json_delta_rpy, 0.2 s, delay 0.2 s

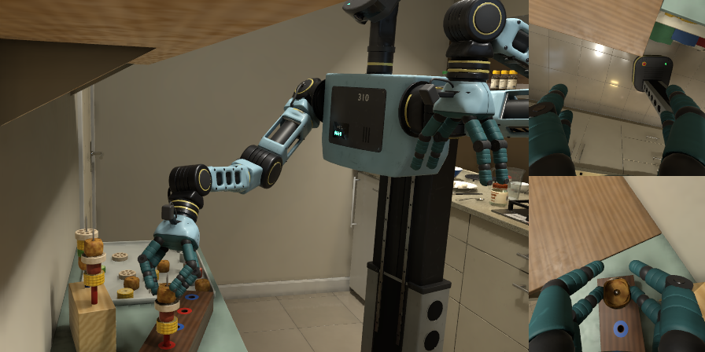R 625 109 171, 41 49 -77, 76 -65 0, 28, tips 19 -22 131, 19 22 131, -19 22 131, -19 -22 131. L 272 435 427, 0 0 -100, 0 -100 0, 112, tips 19 66 131, 19 -66 131, -19 -66 131, -19 66 131. Base. Camera 937 972 548, -50 -85 -18, -86 50 4

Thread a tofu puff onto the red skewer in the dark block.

{"right": {"grip": 0.38, "middle": {"middle_x": 0.0, "middle_y": 3.2, "middle_z": 0.9}, "ring": {"ring_x": 0.0, "ring_y": -3.3, "ring_z": 0.7}}}
